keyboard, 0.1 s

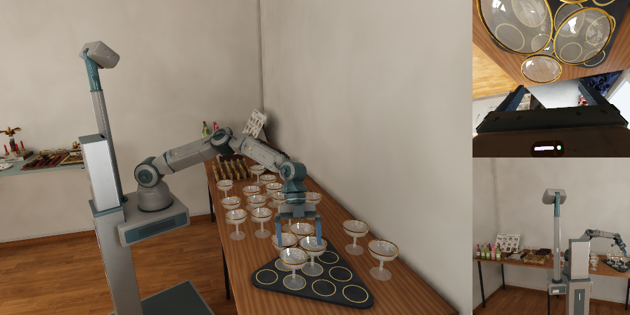R 162 566 833, 0 86 -50, 100 0 0, 110. Base. Camera 729, -2 31 95, 100 6 0

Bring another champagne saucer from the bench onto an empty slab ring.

B -6 0 0.6
